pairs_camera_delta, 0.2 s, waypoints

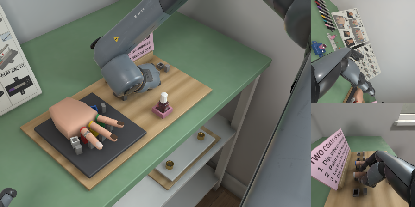R -59 -61 1008, -37 22 90, 86 -29 43, 2, tips 15 31 123, 24 57 125, 6 44 69, -13 40 61. L -247 127 469, 2 -79 61, 98 -11 -17, 96, tips 17 13 122, 29 -106 123, 6 -107 125, -18 -107 121. Base. Camera 702, 8 -72 -69

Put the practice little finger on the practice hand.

R: position x=+0 y=+0 z=+0 grip=-2 thumb thumb_x=+3 thumb_y=+15 thumb_z=-4 index index_x=-1 index_y=-14 index_z=-6 middle middle_x=+0 middle_y=+0 middle_z=-3 ring ring_x=+0 ring_y=+1 ring_z=-3 | L: position x=+0 y=+0 z=+0 | base forward=+0 left=+0 turn_left=+0.0
